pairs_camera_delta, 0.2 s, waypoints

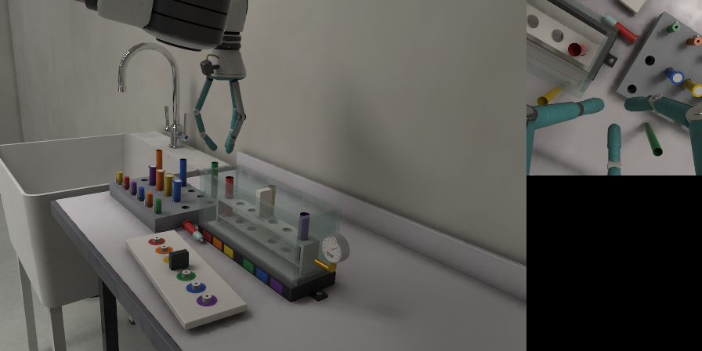R -86 -65 963, -5 95 31, -61 -27 74, 26, tips 0 -20 200, 17 10 200, -17 10 200. Base. Camera 411, 5 -95 -30

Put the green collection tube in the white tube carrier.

position x=-16 y=-10 z=+64 rotation rx=+0.1 ry=+0.0 rz=+0.0 grip=-1 thumb thumb_x=+0 thumb_y=+0 thumb_z=+0 index index_x=+0 index_y=+0 index_z=+0 middle middle_x=+0 middle_y=+0 middle_z=+0 | base forward=+0 left=+0 turn_left=+0.0
